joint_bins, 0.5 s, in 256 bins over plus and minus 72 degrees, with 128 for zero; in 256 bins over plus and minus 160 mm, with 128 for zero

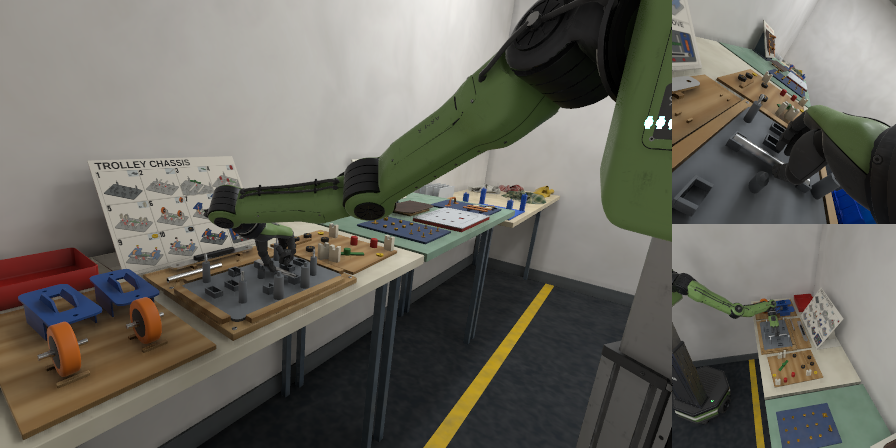R joints 20 48 49 -107 116, 287 -668 52, -21 -13 -97, -84 -49 25, 20, tips 15 29 124, 23 64 125, 7 64 125, -10 40 65. Torso joints 786. Base. Camera 458 157 383, -34 -90 -26, -94 34 6

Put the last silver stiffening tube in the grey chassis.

111 137 165 117 111 54 128 128 128 128 128 128 128 128 128 128 128 128 128 128 128 128
